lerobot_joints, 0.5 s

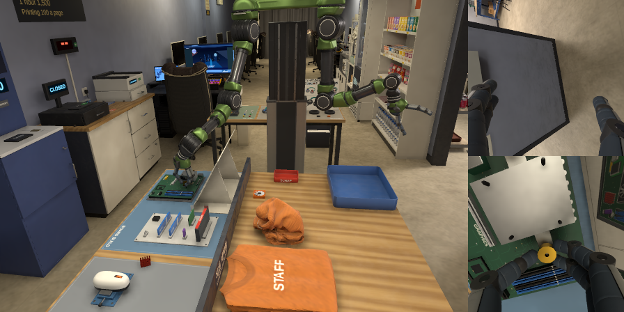R joints 26 22 51 -42 -68 -89, 506 -502 873, 0 1 -100, 21 98 1, 18, tips 0 -19 143, 12 18 146, -12 15 146. L joints 67 -6 123 0 -106 -1, 265 634 1123, 32 71 -62, -25 -57 -78, 126, tips 0 75 145, 12 -74 147, -12 -74 147. Torso joints 828. Base. Camera 1871 37 1624, -90 -18 -39, -17 98 -5
{"right_j1.pos": 25.9, "right_j2.pos": 21.6, "right_j3.pos": 51.1, "right_j4.pos": -41.9, "right_j5.pos": -68.1, "right_j6.pos": -89.1, "right_grip.pos": 14, "right_thumb_x.pos": 0.0, "right_thumb_y.pos": -18.6, "right_thumb_z.pos": 142.7, "right_index_x.pos": 11.5, "right_index_y.pos": 17.7, "right_index_z.pos": 146.0, "right_middle_x.pos": -11.5, "right_middle_y.pos": 15.0, "right_middle_z.pos": 145.7, "left_j1.pos": 66.5, "left_j2.pos": -5.9, "left_j3.pos": 123.2, "left_j4.pos": 0.4, "left_j5.pos": -105.6, "left_j6.pos": -0.7, "left_grip.pos": 100, "left_thumb_x.pos": 0.0, "left_thumb_y.pos": 75.2, "left_thumb_z.pos": 145.4, "left_index_x.pos": 11.5, "left_index_y.pos": -74.1, "left_index_z.pos": 146.5, "left_middle_x.pos": -11.5, "left_middle_y.pos": -74.1, "left_middle_z.pos": 146.5, "t1.pos": 828.3, "forward.pos": 0.0, "left.pos": 0.0, "turn_left.pos": 0.0}

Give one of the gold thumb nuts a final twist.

{"right_j1.pos": 28.3, "right_j2.pos": 14.5, "right_j3.pos": 61.5, "right_j4.pos": -33.4, "right_j5.pos": -48.6, "right_j6.pos": -123.8, "right_grip.pos": 0, "right_thumb_x.pos": 0.0, "right_thumb_y.pos": 16.0, "right_thumb_z.pos": 121.6, "right_index_x.pos": 11.5, "right_index_y.pos": -13.6, "right_index_z.pos": 130.0, "right_middle_x.pos": -11.5, "right_middle_y.pos": -15.0, "right_middle_z.pos": 129.6, "left_j1.pos": 66.5, "left_j2.pos": -5.9, "left_j3.pos": 123.2, "left_j4.pos": 0.4, "left_j5.pos": -105.6, "left_j6.pos": -0.7, "left_grip.pos": 100, "left_thumb_x.pos": 0.0, "left_thumb_y.pos": 75.2, "left_thumb_z.pos": 145.4, "left_index_x.pos": 11.5, "left_index_y.pos": -74.1, "left_index_z.pos": 146.5, "left_middle_x.pos": -11.5, "left_middle_y.pos": -74.1, "left_middle_z.pos": 146.5, "t1.pos": 828.2, "forward.pos": 0.0, "left.pos": 0.0, "turn_left.pos": 0.0}
